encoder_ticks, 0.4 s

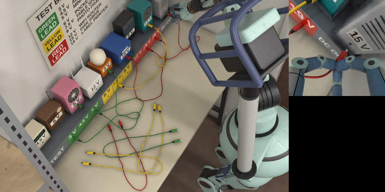R joints 41 44 95 -89 -30 132, 554 -357 105, 67 0 -74, 22 -95 20, 1, tips 0 -10 133, 6 3 131, -8 6 133. Torso joints 287. Base. Camera -164 806 1541, 34 -41 -84, -83 -55 -7
2515,2547,3129,1032,1710,3554,1,0,-10,133,6,3,131,-8,6,133,287,0,0,2048

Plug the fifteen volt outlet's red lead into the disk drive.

2509,2560,3093,996,1698,3573,0,0,-5,129,3,2,129,-1,1,128,287,0,0,2048
